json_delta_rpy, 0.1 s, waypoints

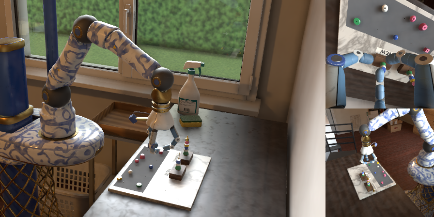R 541 -114 114, 1 0 -100, 10 99 0, 27, tips 0 -22 133, 19 10 132, -19 11 132. Base. Camera 912 -1183 731, -30 88 -38, 94 35 6

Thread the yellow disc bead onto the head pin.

{"arm": {"position": {"x": -44.6, "y": -31.0, "z": -14.0}, "rotation": {"roll": 0.0, "pitch": 0.7, "yaw": -8.1}, "thumb": {"thumb_x": 0.0, "thumb_y": 0.0, "thumb_z": 0.1}, "index": {"index_x": 0.1, "index_y": 0.1, "index_z": -0.1}, "middle": {"middle_x": 0.3, "middle_y": -0.4, "middle_z": -0.1}}, "base": {"forward": 0.9, "left": 0.0, "turn_left": 0.0}}
